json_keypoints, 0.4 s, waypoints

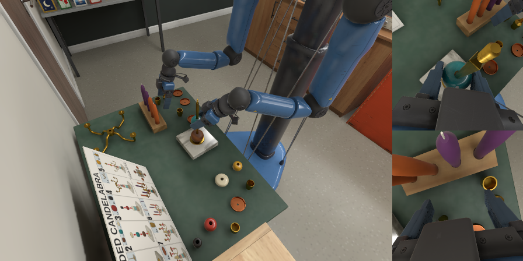R 475 -261 823, 25 -5 -97, -17 -98 0, 94. L 439 -3 889, 43 -52 -74, -77 -64 0, 51. Base. Camera 739 485 1519, -33 -54 -77, -86 52 0
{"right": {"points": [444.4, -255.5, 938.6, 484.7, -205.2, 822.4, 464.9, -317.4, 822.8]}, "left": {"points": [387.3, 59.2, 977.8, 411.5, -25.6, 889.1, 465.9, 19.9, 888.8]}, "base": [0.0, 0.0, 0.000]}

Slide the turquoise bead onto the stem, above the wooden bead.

{"right": {"points": [444.5, -255.5, 938.4, 484.8, -205.2, 822.3, 465.0, -317.5, 822.7]}, "left": {"points": [387.0, 59.5, 928.3, 414.4, -22.8, 839.6, 462.8, 17.7, 839.4]}, "base": [0.1, -0.1, 0.000]}
